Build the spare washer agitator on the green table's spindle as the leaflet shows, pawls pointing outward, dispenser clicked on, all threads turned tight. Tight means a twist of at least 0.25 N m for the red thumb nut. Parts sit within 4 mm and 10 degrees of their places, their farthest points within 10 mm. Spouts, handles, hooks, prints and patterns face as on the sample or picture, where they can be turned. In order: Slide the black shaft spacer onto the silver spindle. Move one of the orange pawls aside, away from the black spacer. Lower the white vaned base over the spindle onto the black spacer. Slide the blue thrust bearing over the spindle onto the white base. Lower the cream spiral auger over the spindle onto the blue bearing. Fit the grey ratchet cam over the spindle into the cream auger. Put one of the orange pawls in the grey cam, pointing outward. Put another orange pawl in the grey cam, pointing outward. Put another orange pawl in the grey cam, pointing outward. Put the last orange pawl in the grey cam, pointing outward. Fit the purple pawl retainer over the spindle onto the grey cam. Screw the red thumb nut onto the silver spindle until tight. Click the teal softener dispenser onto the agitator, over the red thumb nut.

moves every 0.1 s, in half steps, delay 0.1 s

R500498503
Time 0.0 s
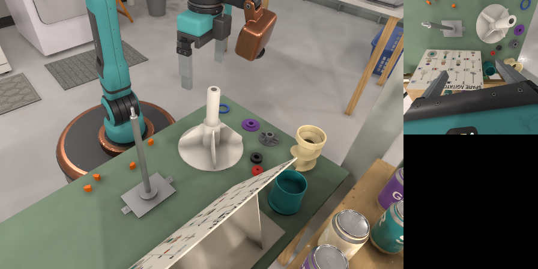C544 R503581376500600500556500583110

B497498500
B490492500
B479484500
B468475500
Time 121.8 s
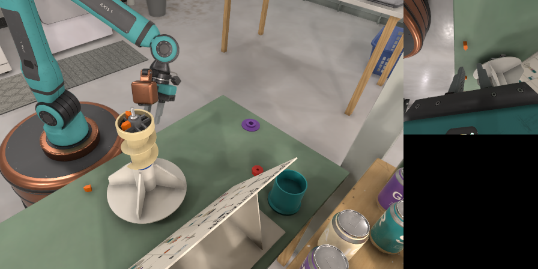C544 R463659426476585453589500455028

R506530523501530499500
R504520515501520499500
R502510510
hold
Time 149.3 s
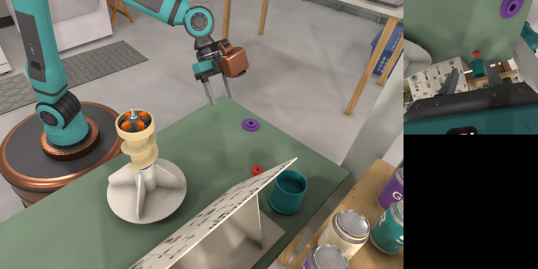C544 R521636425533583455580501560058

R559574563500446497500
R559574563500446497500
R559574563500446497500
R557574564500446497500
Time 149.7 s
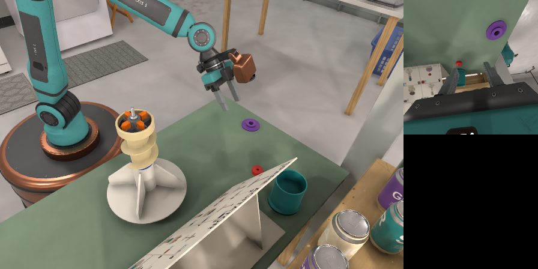C544 R530648435545583466560501580058

R557576564500448497500
R552568559501452499500
R545558549501460499500
R532542536501468499500
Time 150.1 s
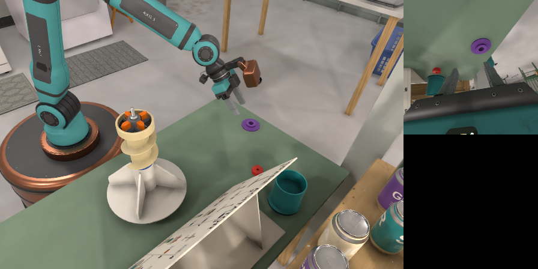C544 R539660445553582479536501593058

R520528525501478499500
R513516515501486499500
hold
hold
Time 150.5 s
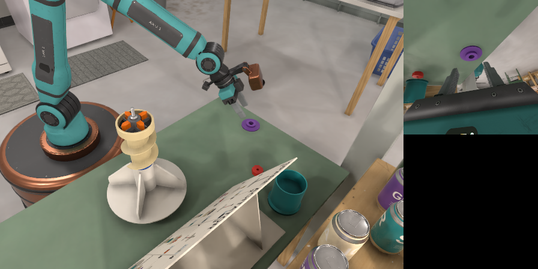C544 R544666450556582487522500598058

hold
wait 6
R496496499
hold
hold
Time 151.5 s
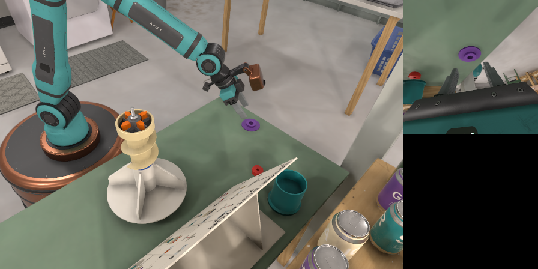C544 R544666451556582488521500598058

hold
hold
R506510497
R515522496
R527540493
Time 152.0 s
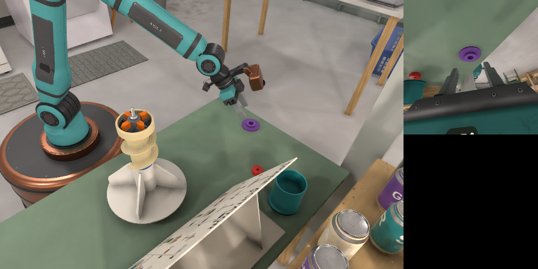C544 R544667450556582488521500598058

R532548492
R530546493
R525540494
R520530494
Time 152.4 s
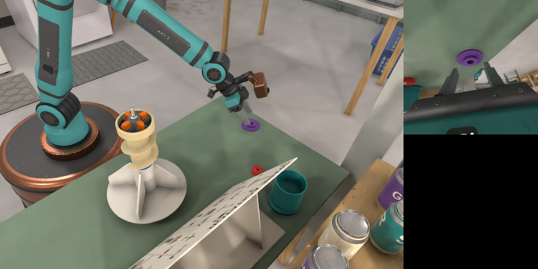C544 R549674449556582488521500598058

R515522496
R511518497
R508512497
R504506499
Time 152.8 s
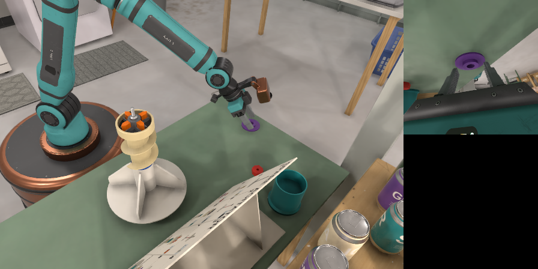C544 R552678449556582488521500598058

hold
hold
R500498500500500500497
hold
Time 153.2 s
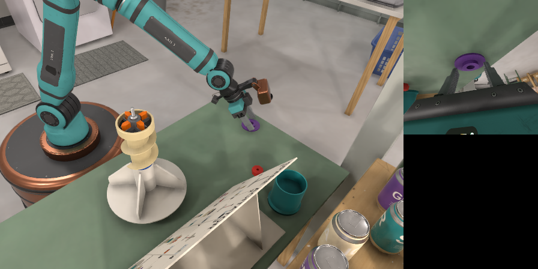C544 R552679449556582488521500598058

R499498501500500500497
R497496500
R497496500499500499497
hold
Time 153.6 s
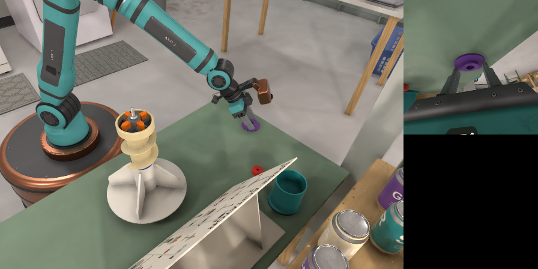C544 R553679449556582488521500598049

R499496499500500500497
hold
R499496499500500500497
hold
